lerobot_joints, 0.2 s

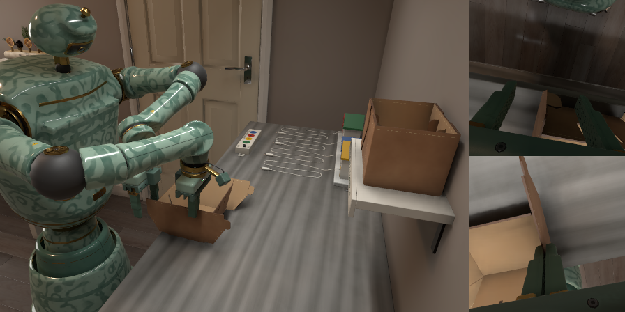R joints 105 23 -94 90 -118 106 33, 529 -82 97, -7 1 -100, -1 -100 -1, 1. L joints 116 -3 -105 101 124 -86 126, 388 -80 86, 1 0 -100, 1 100 0, 73. Torso joints 218. Base. Camera 850 -725 606, -28 85 -44, 95 32 1
{"right_j1.pos": 105.2, "right_j2.pos": 22.9, "right_j3.pos": -93.9, "right_j4.pos": 89.7, "right_j5.pos": -118.2, "right_j6.pos": 106.3, "right_j7.pos": 33.2, "right_grip.pos": 1, "left_j1.pos": 116.5, "left_j2.pos": -3.0, "left_j3.pos": -105.0, "left_j4.pos": 101.3, "left_j5.pos": 124.1, "left_j6.pos": -86.1, "left_j7.pos": 125.5, "left_grip.pos": 66, "t1.pos": 217.7, "forward.pos": 0.0, "left.pos": 0.0, "turn_left.pos": 0.0}

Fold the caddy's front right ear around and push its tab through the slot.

{"right_j1.pos": 105.1, "right_j2.pos": 23.0, "right_j3.pos": -93.9, "right_j4.pos": 89.7, "right_j5.pos": -118.2, "right_j6.pos": 106.2, "right_j7.pos": 33.2, "right_grip.pos": 0, "left_j1.pos": 116.4, "left_j2.pos": -3.0, "left_j3.pos": -105.0, "left_j4.pos": 101.0, "left_j5.pos": 124.4, "left_j6.pos": -86.2, "left_j7.pos": 125.5, "left_grip.pos": 69, "t1.pos": 217.6, "forward.pos": 0.0, "left.pos": 0.0, "turn_left.pos": 0.0}
